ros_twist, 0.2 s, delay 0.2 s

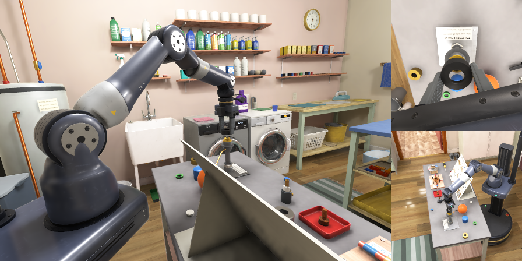R 647 -183 1009, 0 0 -100, -50 -86 0, 51. Base. Camera -183 -409 1216, 88 41 -23, 41 -91 -7

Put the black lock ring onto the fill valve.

twist: {linear: {x: 0.001, y: -0.001, z: -0.073}, angular: {x: 0.00, y: 0.00, z: 0.00}}
gripper: {position: 0.041}
cmd_vel: {linear: {x: 0.000, y: 0.000}, angular: {z: 0.00}}
